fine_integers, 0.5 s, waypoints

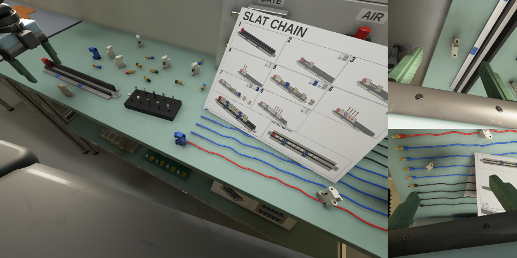R 424 -362 255, 0 0 -100, 0 100 0, 110. L 489 607 117, 0 -1 -100, 100 0 0, 89. Base. Head 17 54. Camera 188 22 437, 56 17 -81, 30 -95 0
42394,-36190,25526,17,31412,2,11000,48942,60666,11653,22145,22174,-112,8910,0,0,0,3016,9494

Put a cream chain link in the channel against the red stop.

42395,-36188,25526,17,31412,1,11000,48928,60656,11654,22146,22175,-113,3570,0,0,0,3011,9468
